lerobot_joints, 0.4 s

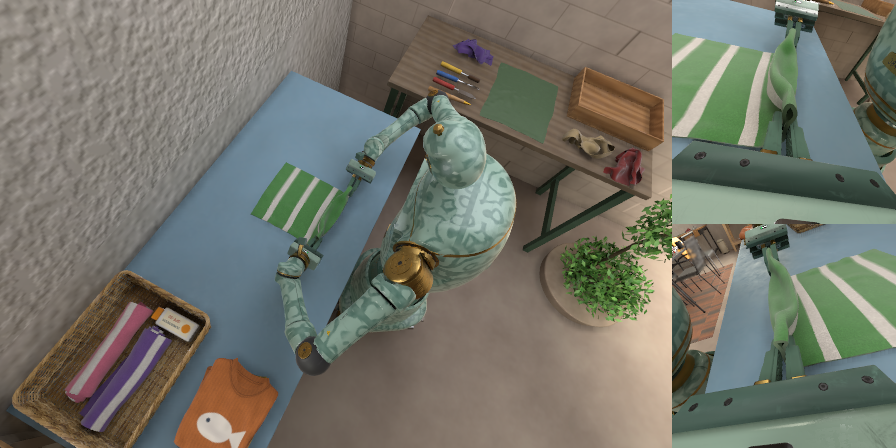R joints 53 65 -85 120 -65 26 -84, 351 -105 45, 6 89 -45, 100 -9 -3, 7. L joints 59 64 -85 110 -56 46 -109, 369 135 44, -8 -89 -45, -99 10 -2, 8. Torso joints 275. Base. Camera 232 576 1148, 9 -43 -90, -90 -43 12
{"right_j1.pos": 53.3, "right_j2.pos": 64.6, "right_j3.pos": -85.0, "right_j4.pos": 120.5, "right_j5.pos": -65.0, "right_j6.pos": 26.3, "right_j7.pos": -83.8, "right_grip.pos": 6, "left_j1.pos": 58.6, "left_j2.pos": 63.7, "left_j3.pos": -85.5, "left_j4.pos": 110.0, "left_j5.pos": -55.6, "left_j6.pos": 45.5, "left_j7.pos": -108.5, "left_grip.pos": 7, "t1.pos": 275.2, "forward.pos": 0.0, "left.pos": 0.0, "turn_left.pos": 0.0}

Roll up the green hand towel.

{"right_j1.pos": 50.8, "right_j2.pos": 62.1, "right_j3.pos": -75.1, "right_j4.pos": 113.7, "right_j5.pos": -51.9, "right_j6.pos": 38.5, "right_j7.pos": -95.3, "right_grip.pos": 4, "left_j1.pos": 56.0, "left_j2.pos": 63.5, "left_j3.pos": -78.7, "left_j4.pos": 107.3, "left_j5.pos": -46.1, "left_j6.pos": 49.4, "left_j7.pos": -114.7, "left_grip.pos": 4, "t1.pos": 275.3, "forward.pos": 0.0, "left.pos": 0.0, "turn_left.pos": 0.0}
